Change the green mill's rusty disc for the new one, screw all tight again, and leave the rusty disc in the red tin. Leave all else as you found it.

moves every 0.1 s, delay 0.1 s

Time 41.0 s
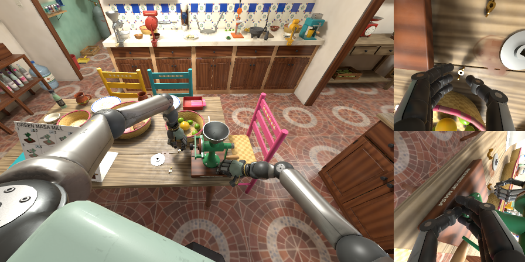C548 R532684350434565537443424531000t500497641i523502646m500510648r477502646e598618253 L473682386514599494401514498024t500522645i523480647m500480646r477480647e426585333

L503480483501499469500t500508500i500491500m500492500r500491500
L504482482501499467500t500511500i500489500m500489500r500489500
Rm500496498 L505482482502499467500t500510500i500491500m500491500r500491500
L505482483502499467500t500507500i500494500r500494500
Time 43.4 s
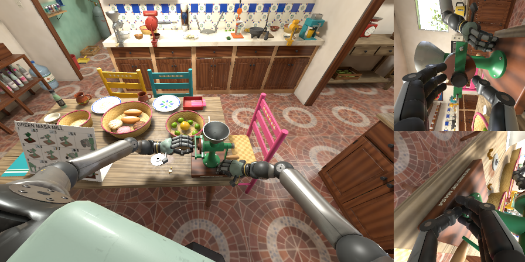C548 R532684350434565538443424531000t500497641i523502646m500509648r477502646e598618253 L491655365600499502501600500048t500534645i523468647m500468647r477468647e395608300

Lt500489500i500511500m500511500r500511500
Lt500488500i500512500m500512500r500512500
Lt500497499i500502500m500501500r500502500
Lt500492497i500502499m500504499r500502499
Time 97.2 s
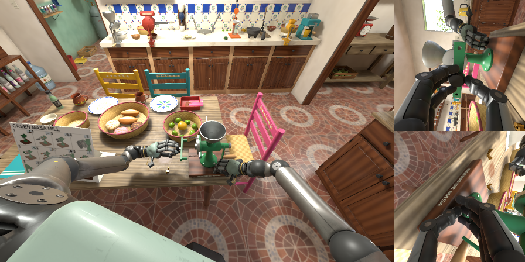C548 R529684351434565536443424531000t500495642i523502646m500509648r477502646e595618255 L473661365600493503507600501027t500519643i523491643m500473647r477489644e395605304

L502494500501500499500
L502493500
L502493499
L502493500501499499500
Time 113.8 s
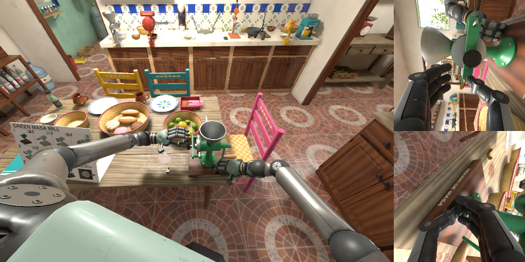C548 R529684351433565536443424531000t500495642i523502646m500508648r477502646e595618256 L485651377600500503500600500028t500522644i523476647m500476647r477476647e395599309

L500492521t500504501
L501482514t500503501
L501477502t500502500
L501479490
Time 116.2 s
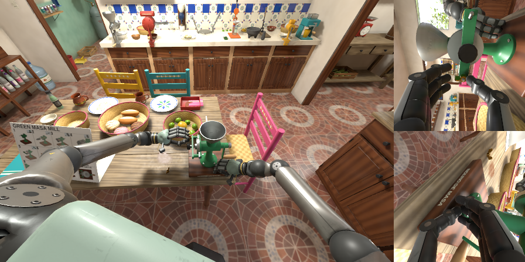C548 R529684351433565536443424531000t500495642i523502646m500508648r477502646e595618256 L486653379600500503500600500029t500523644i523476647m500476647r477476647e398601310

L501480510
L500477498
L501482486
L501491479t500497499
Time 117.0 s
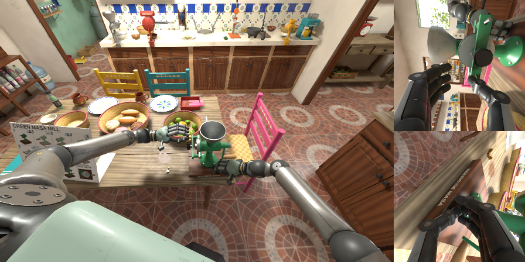C548 R529684351434565536443424531000t500495642i523502646m500509648r477502646e596618255 L486647376600500503500600501030t500524644i523476647m500476647r477476647e392597307

L501515515t500503501
L500505521t500504501
L500493520t500505501
L501485516
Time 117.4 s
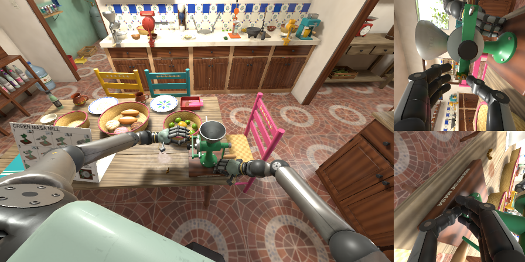C548 R528684351433565536443424531000t500495642i523502646m500509648r477502646e595618255 L486653381600500503500600500030t500524644i523476647m500476647r477476647e399601311

Rt500497501m500496499 L501488508
Lt500499500
Lt500498500
Lt500497500
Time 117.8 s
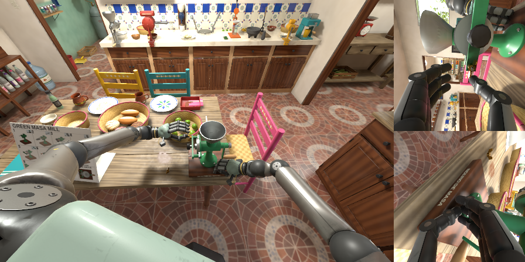C548 R528684351434565536443424531000t500495642i523502646m500508648r477502646e595618255 L486649385600500503500600500035t500529645i523476647m500476647r477476647e400599313

hold
L501498498t500496500
L501496497t500496499
L501496497t500495499
L501496497
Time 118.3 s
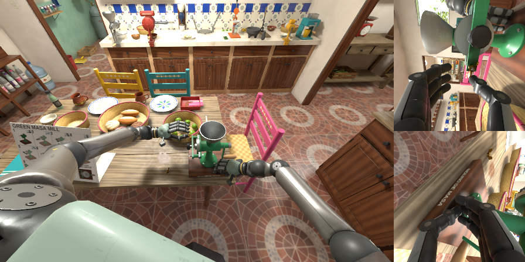C548 R528684351434565536443424531000t500495642i523502646m500508648r477502646e595618255 L486649384600500503500600500034t500528646i523476647m500476647r477476647e400599313

L501495497t500495499
L501494497
L501494496
L501494496t500495499
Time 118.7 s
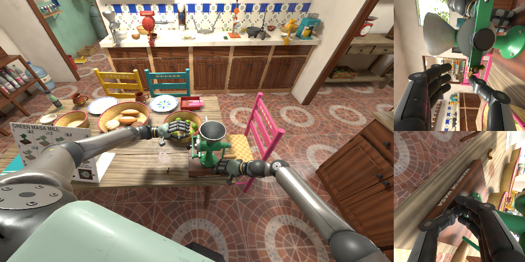C548 R528684351434565536443424531000t500495642i523502646m500508648r477502646e595618255 L486647384600500503500600500033t500527645i523476647m500476647r477476647e398598312

L501494495
L501495495
L502496494t500494498
Rm500496498 L501496493
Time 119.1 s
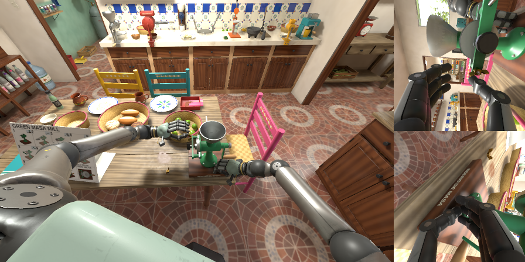C548 R528684351434566536443424531000t500495642i523502646m500508648r477502646e595618255 L486645382600500503500600500033t500527645i523476647m500476647r477476647e396597311

L501497492
L502497491
R501505498 L502499490e497497499
L501499500500500500500e504501503
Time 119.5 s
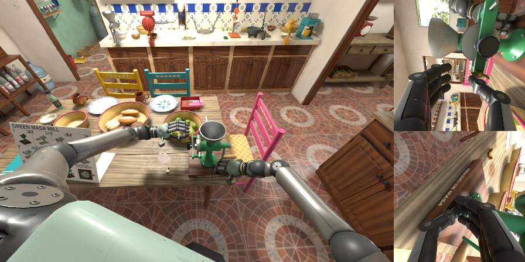C548 R528684350434566536442425532000t500495642i523502646m500508648r477502646e596618254 L486644381600500504500600501032t500526645i523476647m500476647r477476647e394597309

hold
L501500500499500500500t500499500
Lt500502501
Lt500504501
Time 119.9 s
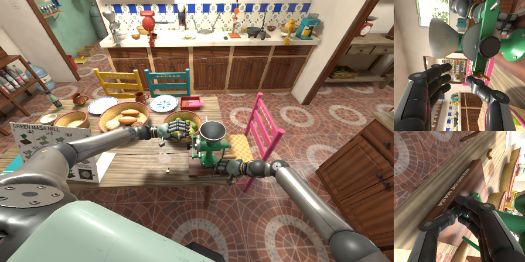C548 R528684351433565536443424531000t500495642i523502646m500508648r477502646e595618255 L486644381600500504500600501028t500522644i523476647m500476647r477476647e395597310

hold
L499499500
L495499500
Rm500497499 L489500500500501502500
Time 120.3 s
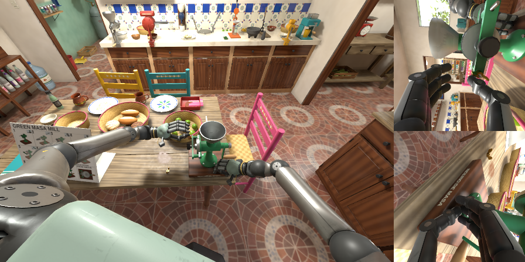C548 R528684351433565536443424531000t500495642i523502646m500508648r477502646e595618255 L486645381600500503500600500031t500525644i523476647m500476647r477476647e395597310

R500506498 L483502498500501506500
L480505495501501511500t500498500i500502500m500503500r500502500
L480510490501502518500t500496499i500503499m500502499r500503499
L483514485501502525500t500500501i500501500m500501500r500501500
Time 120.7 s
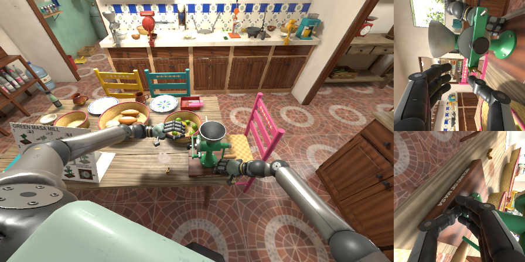C548 R528684351434565536443424531000t500495642i523502646m500508648r477502646e595618255 L479646381600508502492600501031t500525645i523476647m500476647r477476647e391592310

L486517481502503529500t500499500i500501500m500501500r500501500
L487519478502503531500t500492498i500505499m500505499r500505499
L488520478501503532500t500499500i500501500m500499500r500501500
L489520478501504532500m500500501
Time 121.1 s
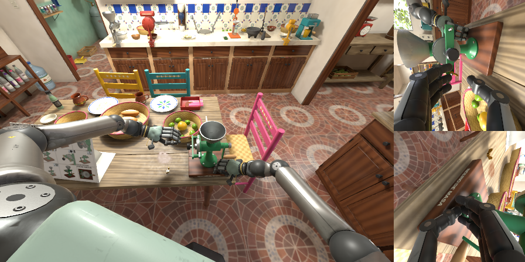C548 R529684351434565536443424531000t500495642i523502646m500508648r477502646e595618255 L473654373588547500453588504026t500523644i523479646m500479646r477479646e383578310

L489520478502504532500m500498501
L489520478502504533500
L490520478501504533500i500499500
L491520479502503532500
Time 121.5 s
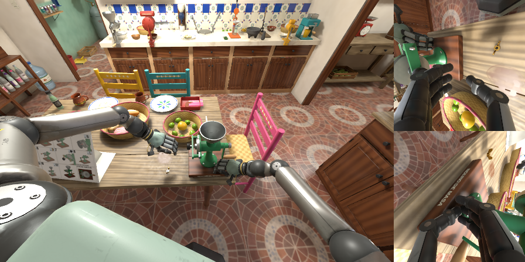C548 R529684351434565536443424531000t500495642i523502646m500508648r477502646e595618255 L467664364557582498419557509026t500522645i523479646m500478647r477479646e383572312

L491522480502503531500
L493523482502503528500e532510525
L495524485501502523500
L497524489501501517500
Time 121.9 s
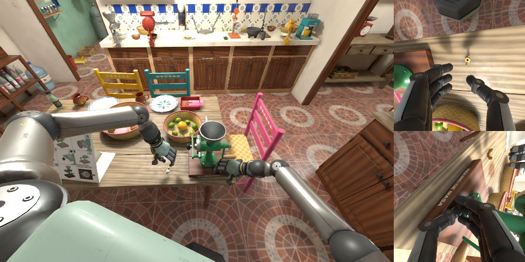C548 R528684351434565536443424531000t500495642i523502646m500508648r477502646e595618255 L461674355516599499402516515027t500523645i523479646m500478647r477479646e392575320

L499520494501501510500
L500514497
hold
hold
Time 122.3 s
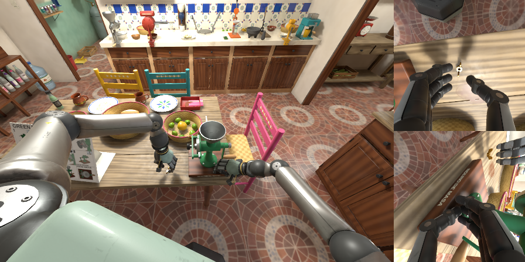C548 R528684351434565536443424531000t500495642i523502646m500508648r477502646e595618255 L459683352500600500401500517027t500523645i523479646m500478647r477479646e400579324

L501500499
hold
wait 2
L501501499500502500500
L501504499499504500500
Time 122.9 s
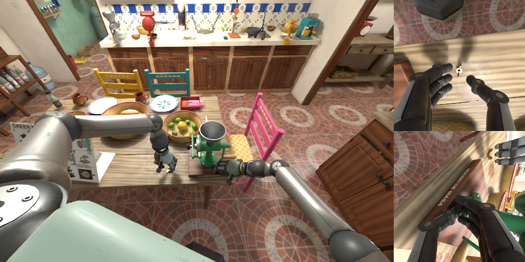C548 R528684351434565536443424531000t500495642i523502646m500508648r477502646e595618255 L460684352500600500401500517027t500523645i523479646m500478647r477479646e400579324

L501508499499506500500
L501512499500506500500
L501514499500504500500
L501514499500503500500
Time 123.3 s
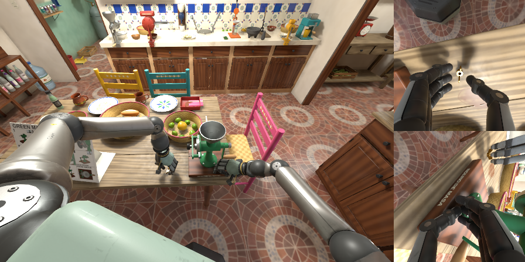C548 R528684351434565536443424531000t500495642i523502646m500508648r477502646e595618255 L460688352500600499403500525027t500523645i523479646m500478647r477479646e401581324

L501511499
L500507499t500499500i500501500m500502500r500501500
L500503500t500495500i500505500m500506500r500505500
Lt500492500i500508500
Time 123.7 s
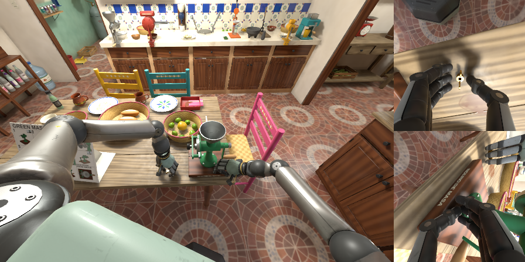C548 R528684351434565536443424531000t500495642i523502646m500508648r477502646e595618255 L460692352500600499404500527026t500522645i523479646m500479647r477479646e403583324

Lt500496500i500505500m500505500r500505500
Lt500496500i500505500m500506500r500505500
Lt500496500i500504500m500505500r500505500
Lt500498500i500501500m500501500r500501500
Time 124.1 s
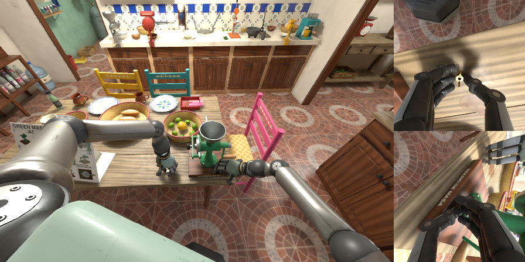C548 R528684351434565536443424531000t500495642i523502646m500508648r477502646e595618255 L460692352500600499404500527014t500517645i523485646m500485647r477485647e403583324

Lt500495498i500502499m500502499r500501499
Lt500492497i500503499m500505498r500503499
Rm500496498 Lt500490496i500504498r500504498
L500499499i500504499m500507498
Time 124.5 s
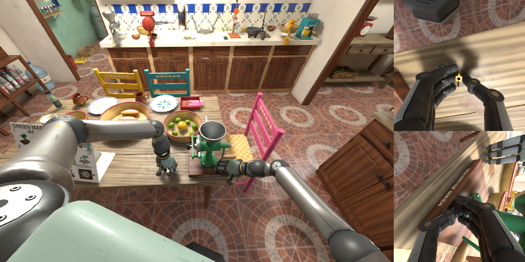C548 R528684351434565536443424531000t500495642i523502646m500508648r477502646e595618255 L460692352500600499404500527011t500514644i523488646m500485647r477488646e403583324

L501496499m500508497r500503499
Rm500496499 L501493500i500503500m500510497
L502487500500500497500
L503482499499499492500
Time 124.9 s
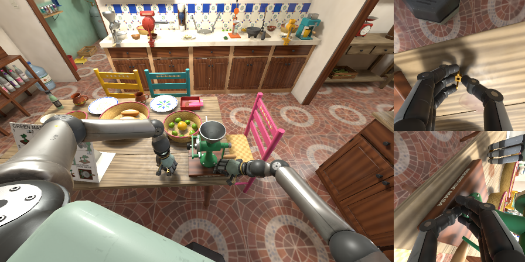C548 R528684351434565536443424531000t500495642i523502646m500509648r477502646e595618255 L460690352500600499404501527010t500512644i523491645m500484647r477490645e402583324

L504479499498497486500
L505479499497497480500
L507479500497496474500
L509480500497496471500
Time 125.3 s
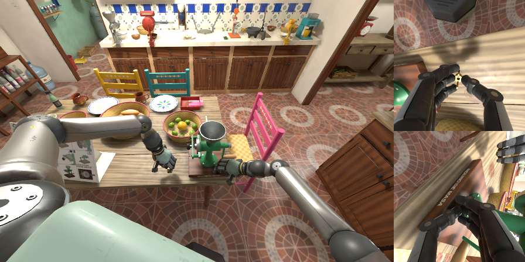C548 R528684351434565536443424531000t500495642i523502646m500508648r477502646e595618255 L462681352524597497406524523010t500512644i523491646m500485647r477490645e392578319

L510481500497496470500
L510481500496496469500
L509481501496495469500
L510481501497495469500
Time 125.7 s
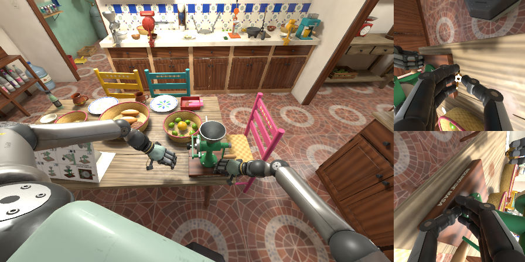C548 R528684351434565536443424531000t500495642i523502646m500508648r477502646e595618255 L467673352563578495424563515010t500512644i523491646m500485647r477490645e381575309

L510481500497495469500
L510482499497495469500e498511493
L511483499497495469500
L512483499497496469500
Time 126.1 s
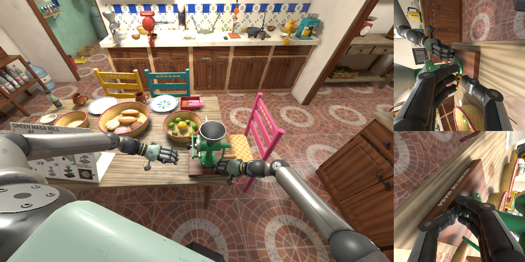C548 R529684351434565536443424531000t500495642i523502646m500508648r477502646e595618255 L472664352590543497458590506010t500512644i523491646m500485647r477490645e378576303

L513483499497496472500
L515484498497497476500t500493498i500503498m500510496r500503499
L517486498498497483500
L517488499499498490500
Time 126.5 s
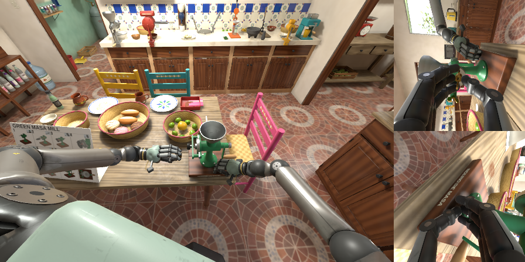C548 R529684351434565536443424531000t500495642i523502646m500508648r477502646e596618255 L478656352600507501493600501010t500513644i523492645m500485647r477490645e381588300

L515490500499499495500
L511494500i500501500m500509497r500502500
L505497500500500499500
hold
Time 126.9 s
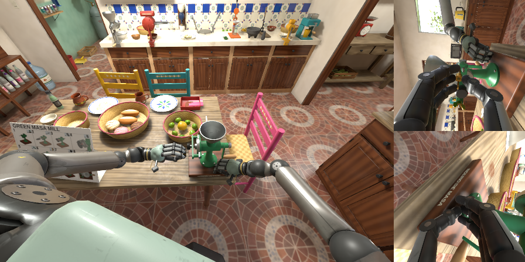C548 R528684351434565536443424531000t500495642i523502646m500508648r477502646e595618255 L483652352600500502500600500010t500513644i523492645m500485647r477491645e382592300

hold
L501500499
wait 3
L501500499
L502502498
L503504497501499501500
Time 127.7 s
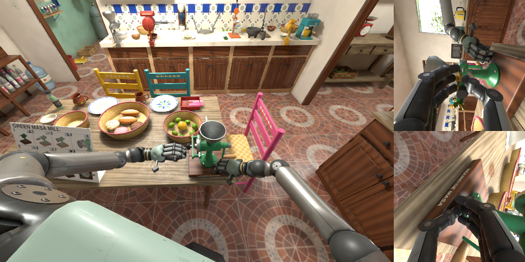C548 R529684351434565536443424531000t500495642i523502646m500508648r477502646e595618255 L483652352600500502500600500010t500513644i523492645m500485647r477491645e382592300

L503504496
L503503496
L503504497
L504503498
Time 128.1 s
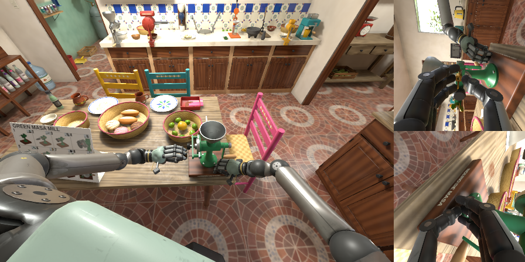C548 R529684351434565536443424531000t500495642i523502646m500508648r477502646e595618255 L484654351600500503500600501010t500513644i523492645m500485647r477491645e383593299

L505501499
L506500499
L507499499
L507499500
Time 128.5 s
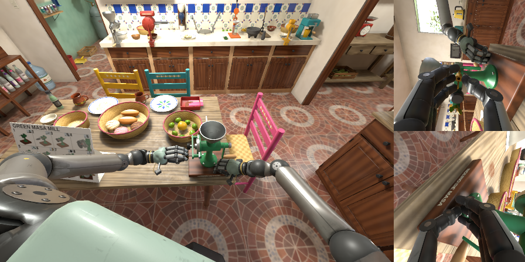C548 R528684351434565536443424531000t500495642i523502646m500508648r477502646e595618255 L486655351600500503500600501010t500513644i523492645m500485647r477491645e384594300

L506499500
L506500500
L507499500
L505499500
